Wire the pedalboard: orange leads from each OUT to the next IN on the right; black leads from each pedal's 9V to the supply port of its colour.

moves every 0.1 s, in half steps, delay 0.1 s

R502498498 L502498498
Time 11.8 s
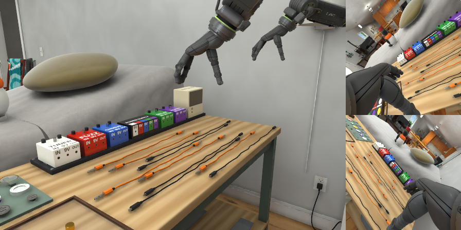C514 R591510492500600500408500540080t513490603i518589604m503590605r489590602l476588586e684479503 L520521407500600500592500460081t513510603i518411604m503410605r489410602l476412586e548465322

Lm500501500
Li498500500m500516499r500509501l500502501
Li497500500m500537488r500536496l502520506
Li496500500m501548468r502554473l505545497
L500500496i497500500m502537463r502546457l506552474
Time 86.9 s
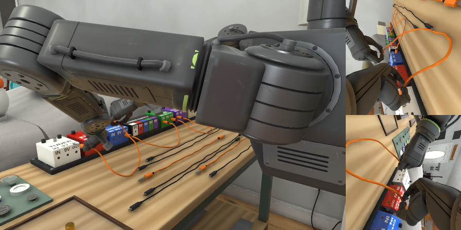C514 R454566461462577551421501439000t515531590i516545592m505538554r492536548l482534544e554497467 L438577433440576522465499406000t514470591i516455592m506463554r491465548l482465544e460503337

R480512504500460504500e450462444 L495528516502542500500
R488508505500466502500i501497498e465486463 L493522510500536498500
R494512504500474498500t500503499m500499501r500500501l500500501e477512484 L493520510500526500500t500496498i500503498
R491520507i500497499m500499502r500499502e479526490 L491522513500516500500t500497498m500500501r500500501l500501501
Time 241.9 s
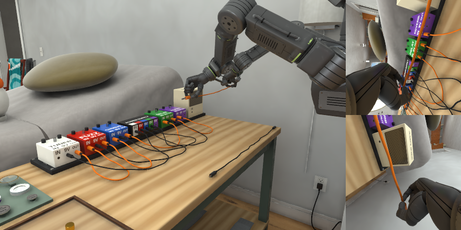C514 R580552597537577553418500557000t515530590i516545592m506536557r492535551l482534546e649484577 L519552513460576449579500438000t515469591i516454592m505463556r492466551l482466546e553476456

R459504465500466500500 L512502551500534500500
R451508458500458500500 L513504561500542500500
R447514458500454500500 L515506563500546500500
R449518458500452500500 L513508563500548500500e482530501
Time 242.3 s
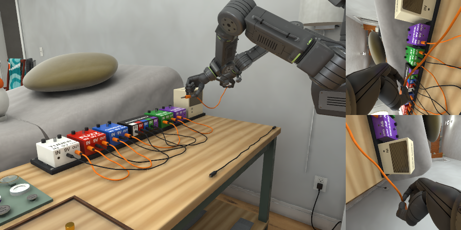C514 R574553592529576558410500544000t515530590i516545592m506536557r492535551l482534546e648484577 L520552520453576456568500427000t515469591i516454592m505463556r492466551l482466546e553477458

R451524460500452502500e493534511 L513510559502548500500m500500501e472542494
R453526462500452502500t500504499e497548518 L512512557502548500500t500496498i501504498e467550487
R455530464500454502500t500504498r499500499e500556522 L508514553502548500500t500495498m500499500r500499499l500500499e467552485
R458532469500454502500t501505498i501496498l500500499e499550518 L508516551502548500500i501505497m500499498e471552486
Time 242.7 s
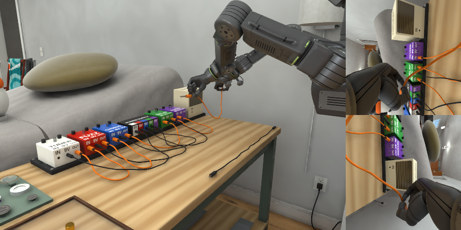C514 R565556586512576563402501519000t515530590i516545592m506536557r492535551l482534546e646488578 L522554531443576470547500412000t515469591i516454592m505463557r492466551l482466546e550482458

R462536471500452500500m500501499r500501498 L506518547502548500500r500499498e477544490
R464538473500452500500m500501498l500500498 L507520545502548500500l500500499
R464540475500452500500 L505520541502548500500m500500499
R466542477500452502500t500505498l500501499 L505522541502548500500
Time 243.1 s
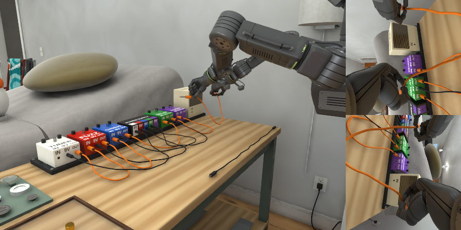C514 R558561582498576564400501496000t515531591i516545592m506537556r492535550l482534545e646495580 L523557539437576484525500403000t515469591i516454592m505462555r492465549l482466545e546489456

R468542479500452502500 L503522536500548500500
R471542482500452502500 L501522534500548500500
R473542486498452500500 L500522530500548500500
R475542488498452500500 L498522530502548500500e501508508
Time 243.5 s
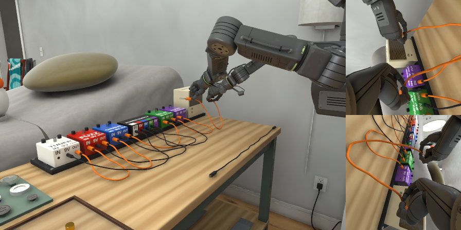C514 R552568578480576562405500469000t514531591i516545592m506537555r492536549l482535544e645500581 L524560547435576501498500400000t515469591i516454592m505462554r492465549l482466544e545493455

R477542492500452500500 L496526526502548500500e507500517
R476540494500454502500 L494524524500548498500e514492527
R478538496500454502500 L494524522500548498500e521486538
R480536498500454500500 L490520521502546500500
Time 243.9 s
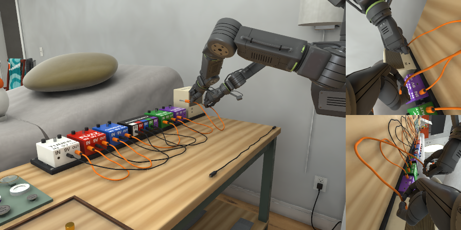C514 R546576577463576553419501442000t514531591i516545592m506537555r492536549l482535544e643503581 L523565553439576521468500405000t515469591i516454592m505462554r492465549l482466544e545494457

R482530501500456500500 L490516519502544500500e526492546
R486526503500462500500 L491516513502538500500t500497498i500503498
R484524505500474500500t500503499i500497499l500499501 L491518511498526500500t500497499m500500501r500500501l500500501
R483524507m500500501r500499501 L489522511498514500500m500501502
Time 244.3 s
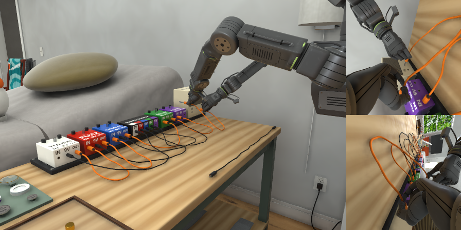C514 R542582576451576542436500424000t514531591i516545592m506537555r492536549l482535544e638503578 L521568557446576536445501416000t515469591i516454592m505462554r492465549l482466544e549492464

R486518505m500500502 L491516509
Rl501500501 Lr500501501l501500501
hold
hold
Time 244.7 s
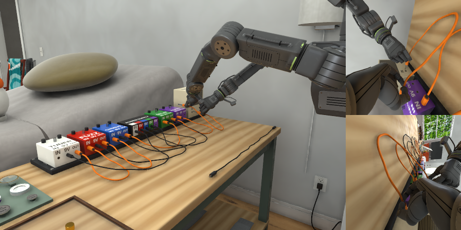C514 R540586578449577539440500420000t514531591i516546592m506537556r492535550l482534545e634505576 L520572559448577538440500420000t515469591i516454592m505464556r492465550l482466545e550495467

hold
hold
L500498498
hold
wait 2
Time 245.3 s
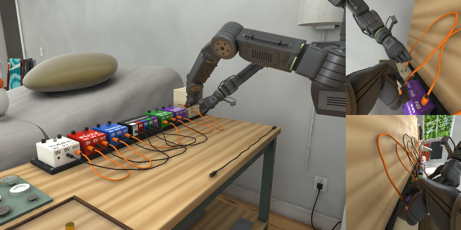C514 R540586578449577539440500420000t514531591i516546592m506537556r492535550l482534545e634505576 L519571559448577538440500420000t515469591i516454592m505464556r492466550l482466546e550495467

R500500500498500498500
R500500502496500496500
R498500502496500496500
R498498500496500496500
R496498502
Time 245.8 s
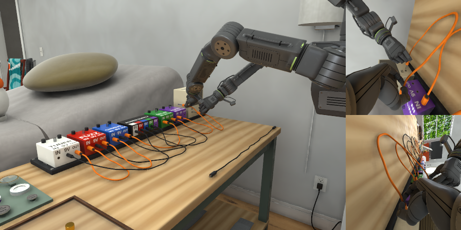C514 R539586578450578538440500420000t514531591i516546592m506537556r492535550l482534545e632505575 L519571559448577538440500420000t515469591i516454592m505464556r492466550l482466546e550495467

R494498504e489508493
R494498506e492514497
R492498505
R491498507
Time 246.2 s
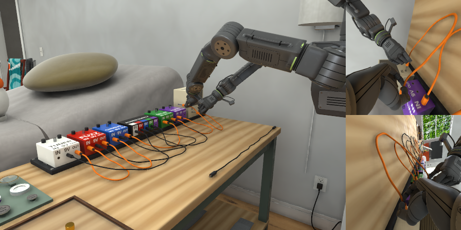C514 R538586579451579537440500420000t514531591i516546592m506537556r492535550l482534545e631505574 L519571559448577538440500420000t515469591i516454592m505464556r492466550l482466546e550495467

R492498505
R494498504
hold
hold
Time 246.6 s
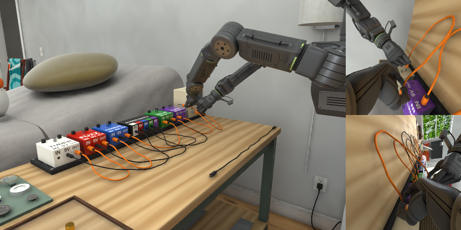C514 R537586580451579537440500420000t514531591i516546592m506537556r492535550l482534545e630506573 L519571559448577538440500420000t515469591i516454592m505464556r492466550l482466546e550495467

hold
R496498504
R489498507e490514493
R483498513e483522491
R481498515e485524491
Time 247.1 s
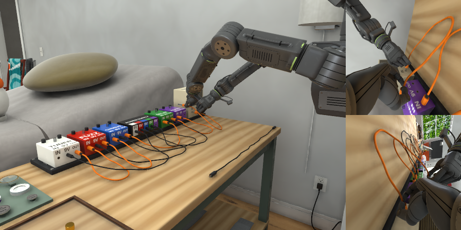C514 R536586580451579537440500420000t514531591i516546592m506537556r492535550l482534545e629506573 L520571559448576538440500420000t515469591i516454592m505464556r492466550l482466546e550495467

R479500516
R479500514t500504498i501496497
R479498516t500505498
R476498520i501495498m500500499
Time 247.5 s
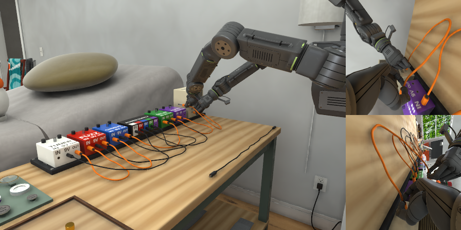C514 R533586582451579536441500420000t516531590i516546592m506537556r492535550l482534545e627509571 L520571559448576539440500420000t515469591i516454592m505464556r492466550l482466546e550495467

R479498518r499501499l500500499
R487498511m500500498
R500496504e504506502
R506498498r500500499e507504509
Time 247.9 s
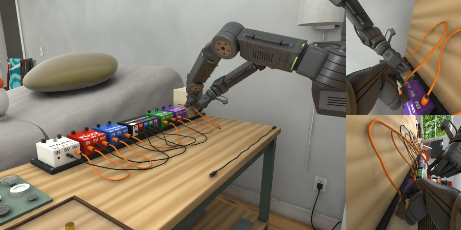C514 R531586584451579536441500420000t517530590i516545591m506537555r491535549l482534545e625511570 L520571559448576539440500420000t515469591i516454592m505464556r492466550l482466546e550495467

R508498495e511502511
R511498493e513498509
hold
Rt499504498i500496498
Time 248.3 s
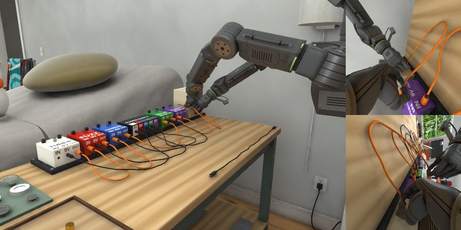C514 R532586584451579537440500420000t515531591i516545592m506537555r492535549l482534544e627511572 L519572559448577538440500420000t515469591i516454592m505464556r492466550l482466546e550495467

Ri500497498m500500501r500500501
Ri500496498l500500501
Rt501505498
Ri501495497
Rt501504498i501496497m500500501
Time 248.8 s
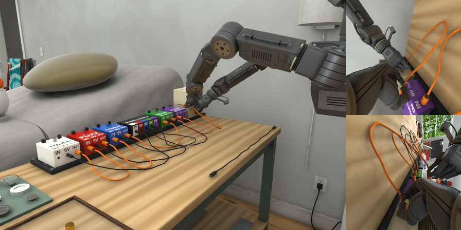C514 R532586583451579537440500420000t514531591i515546593m506537555r492535550l482534545e628511572 L519571559448577538440500420000t515469591i516454592m505464556r492466550l482466546e550495467

R504498494t501500499i500501499m500499503r500499502l500500501
R506496494t501496499i500506499m500500503r500499504
R506492494t501495499i499507499r500500503l501498503e508504505
R508480495t500495500i499506500m500500502r500500503 L508500499
R511464493502500502500t500497500m499500504l501499503 L516500503
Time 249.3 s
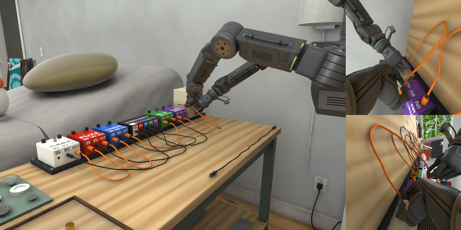C514 R533585583451579537440500420004t515527590i515551591m506537558r492535553l482533547e628510573 L520571559448576539440500420000t515469591i516454592m505464556r492466550l482466546e550495467

R518444495r500500502 L531510508
R530428500504500504500m500500502r500500501 L553526518
R539430513m500500501l500500501 L558546523
R542448525r500499501 L550560522
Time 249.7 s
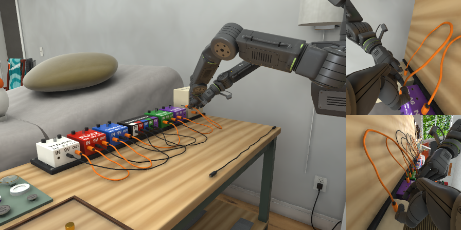C514 R536577583450578538440500420007t515525590i515553592m505537562r492534555l482533549e632504575 L525574561448577538440500420000t515469591i516454592m505464556r492466550l482466546e550496467

R536470531502498502500 L531562516
R526484528 L515554509
R517492519 L506538502
R511496511500500500500
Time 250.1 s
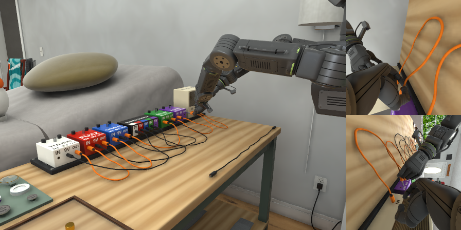C514 R541572587448577538441500420007t515525590i515553592m505537562r492534556l482532550e639499578 L530584564448577538440500420000t515469591i516454592m505464556r492466550l482466546e549505469

R506498502
hold
hold
L498500500500502498500
L496502502498502496500
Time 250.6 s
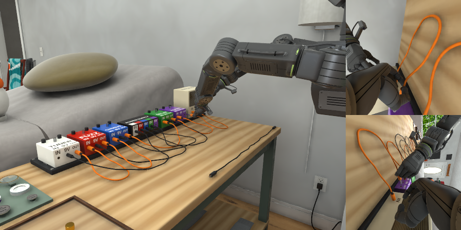C514 R542571588448577538441500420007t515525590i515553592m505537562r492534556l482532550e640499579 L530585564448576539440500420000t515469591i516454592m505464556r492466550l482466546e549508469

L494502502496504494500
L494500502
L494498502
L494498504e507508513
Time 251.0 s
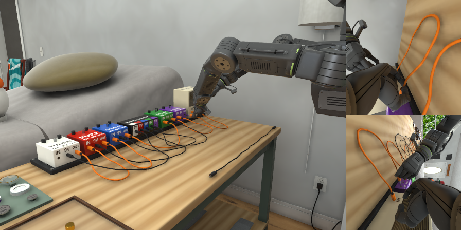C514 R542571588448577538440500420007t515525590i515553592m505537562r492534556l482532550e640499578 L529586564451578538439500421000t515469591i516454592m505464556r492466550l482466546e550507472

L492498503e505510508
L492498505e505514512
L492498505e505514512
L492498505e505514510
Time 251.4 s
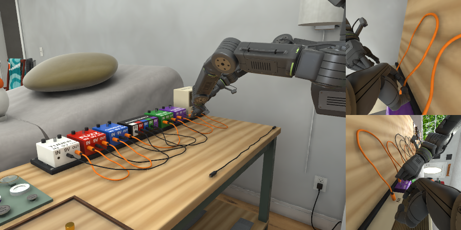C514 R542571588448577538440500420007t515525590i515553592m505537562r492534556l482532550e640499578 L528586565452579538439500421000t515469591i516454592m505464556r492466550l482466546e551507473

hold
hold
hold
hold
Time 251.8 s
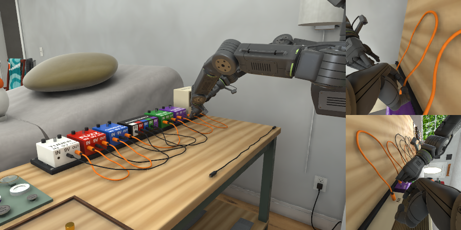C514 R542571588448577538440500420007t515525590i515553592m505537562r492534556l482532550e640499578 L526586567451579538439500421000t515469591i516454592m505464556r492466550l482466546e552509474

L494498502
L487498507
L483498511
L481498513
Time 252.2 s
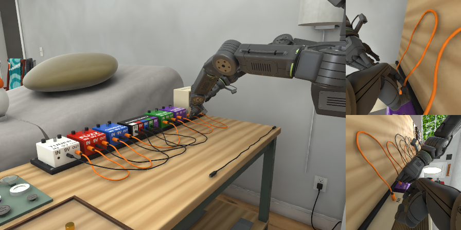C514 R542571588448577538440500420007t515525590i515553592m505537562r492534556l482532550e640499578 L526586567452579538438500421000t515469591i516454592m505464556r492466550l482466546e552509475

L479500512
L479498512e511528517
L475498514t499496498i501504498e511534515
L473498514r500499499l500500499
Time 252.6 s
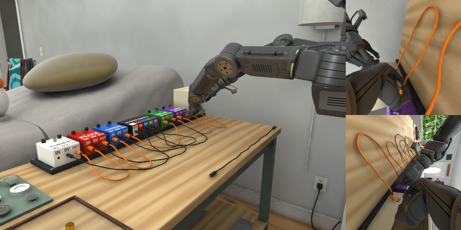C514 R543571588448577538440500420007t515525590i515553592m505537562r492534556l482532550e640499578 L523586569452579538438500421000t517470590i516454591m505464556r492466550l482466546e554511477

L477500512t499495498i501505498m500499499
L488498505r500499498
L496498498i500504499m500499498l500500499
L502498494
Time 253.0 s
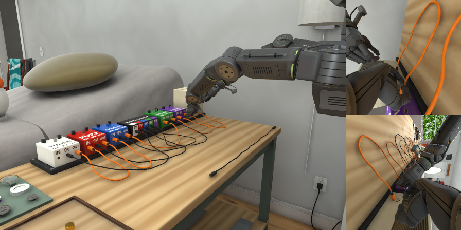C514 R543571588448577538441500420007t515525590i515553592m505537562r492534556l482532550e640499578 L521586571452579538438500421000t517470590i516455590m505463556r492465549l482466545e555515479

L507498490
L509498491
hold
L507496492t500496499i501504499
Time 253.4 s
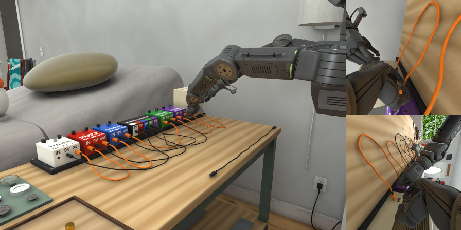C514 R542572589449577538441500420007t515525590i515553592m505537562r492534556l482532550e640499579 L522586570451579538439500421000t515469590i516454592m505462554r492465548l482466544e554513477

Lt500497499i501503499m500501501r500500501l500500501
Lm500501502
Lt500495498i500504497
Li500505497
Lt501496498i501504498e496512498
